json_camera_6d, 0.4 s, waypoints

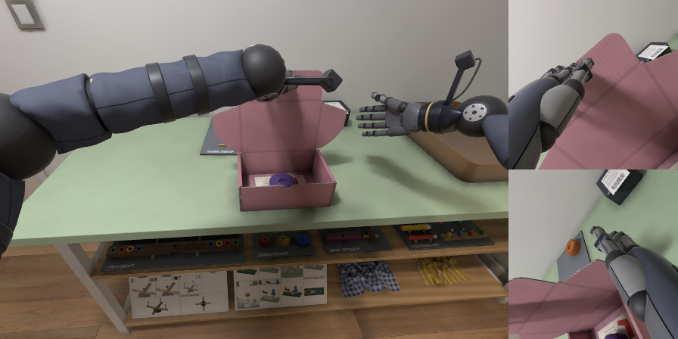R 244 -138 593, -96 -7 27, 28 -15 95, 30, tips 58 103 74, 27 143 97, 5 153 103, -17 145 97, -40 121 88. L 58 -136 569, 9 47 88, -16 88 -45, 31, tips 55 -104 74, 26 -143 98, 4 -157 97, -18 -149 92, -39 -121 88. Base. Head -3 36. Camera 1269, 0 -81 -59
{"right": {"position": [0.244, -0.138, 0.593], "rotation": [0.021, -0.986, -0.167, 0.282, -0.155, 0.947], "gripper": 0.030, "thumb": [0.058, 0.103, 0.074], "index": [0.027, 0.143, 0.097], "middle": [0.005, 0.153, 0.103], "ring": [-0.017, 0.145, 0.097], "little": [-0.040, 0.121, 0.088]}, "left": {"position": [0.058, -0.136, 0.569], "rotation": [0.983, 0.098, -0.157, -0.160, 0.878, -0.451], "gripper": 0.031, "thumb": [0.055, -0.104, 0.074], "index": [0.026, -0.143, 0.098], "middle": [0.004, -0.157, 0.097], "ring": [-0.018, -0.149, 0.092], "little": [-0.039, -0.121, 0.088]}, "base": [0.000, 0.000, 0.000], "head": [-0.049, 0.636]}

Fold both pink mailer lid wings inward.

{"right": {"position": [0.244, -0.138, 0.595], "rotation": [0.021, -0.986, -0.165, 0.282, -0.153, 0.947], "gripper": 0.029, "thumb": [0.055, 0.104, 0.074], "index": [0.027, 0.143, 0.097], "middle": [0.005, 0.153, 0.102], "ring": [-0.018, 0.145, 0.097], "little": [-0.040, 0.123, 0.085]}, "left": {"position": [0.060, -0.098, 0.570], "rotation": [0.983, 0.094, -0.156, -0.158, 0.864, -0.477], "gripper": 0.021, "thumb": [0.056, -0.104, 0.074], "index": [0.027, -0.142, 0.097], "middle": [0.005, -0.151, 0.105], "ring": [-0.018, -0.144, 0.098], "little": [-0.040, -0.123, 0.085]}, "base": [0.000, 0.000, 0.000], "head": [-0.049, 0.636]}
